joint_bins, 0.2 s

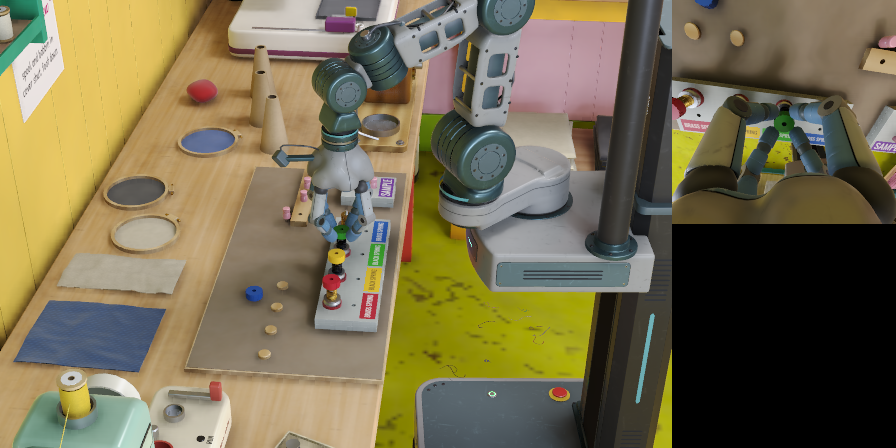R joints -42 18 -13 131 0 63 156, 408 211 85, 0 0 -100, -67 -74 0, 28, tips 0 -23 157, 23 0 157, 0 24 157, -23 0 157. Torso joints 530. Base. Camera 366 1797 1096, 3 -84 -54, -100 -2 -1

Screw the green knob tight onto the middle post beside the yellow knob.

136 113 129 118 128 138 79 64 128 126 128 129 128 128 128 130 128 126 128 128 128 128 128 128
